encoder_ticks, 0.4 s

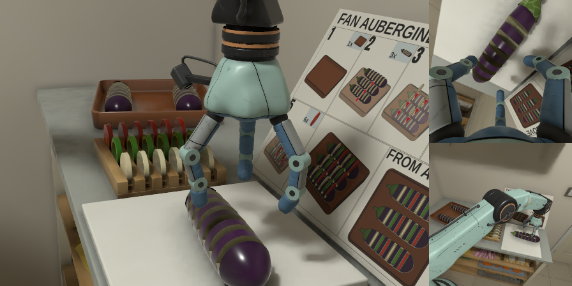R joints 42 56 52 5 68 -48, 485 -453 96, 0 0 -100, 100 7 0, 90, tips 0 -53 147, 46 26 147, -46 26 147. Torso joints 289. Base. Camera 246 -970 346, 34 88 -33, 93 -36 2
2530,2683,2634,2105,2818,1498,90,0,-53,147,46,26,147,-46,26,147,289,0,0,2048

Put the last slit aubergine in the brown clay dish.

2533,2708,2659,2108,2767,1559,90,0,-53,147,45,26,147,-46,26,147,289,0,0,2048
